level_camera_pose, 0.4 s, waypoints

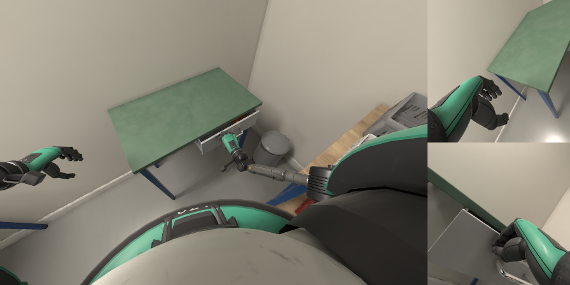R 42 668 454, -33 67 67, -30 -75 60, 0, tips 15 39 125, 21 49 125, 4 49 124, -12 51 122, -28 53 109. L -481 465 196, -1 100 9, 7 9 -99, 44, tips 15 -17 124, 21 -76 125, 4 -77 125, -12 -77 122, -28 -79 109. Base. Head -14 56. Camera 1415, 0 84 54, 100 -1 0
R511667363467567567470425560000t500500500i500500500m500500500r500500500l500500500 L380616299499600509507509401044t500500500i500500500m500500500r500500500l500500500 B500500500 E500500

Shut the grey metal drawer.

R508667367467567567470425560000t501505498i500499500m500501500r500501500l500501500 Li500499500 E501500
